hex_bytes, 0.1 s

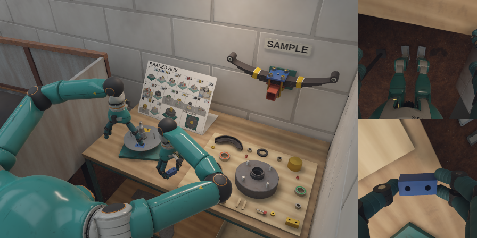R -67 930 863, 1 100 0, -81 1 -58, 41, tips 0 -29 146, 12 29 147, -12 29 147. L -247 770 897, 0 100 0, 93 0 -37, 126, tips 0 75 145, 12 -74 147, -12 -74 147. Base. Camera 1010, -2 61 79, 100 4 0

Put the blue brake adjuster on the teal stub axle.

7E18127D77EC805782CAD800800800800800800800800800800800800800800800000800800800800800800800800800800800800
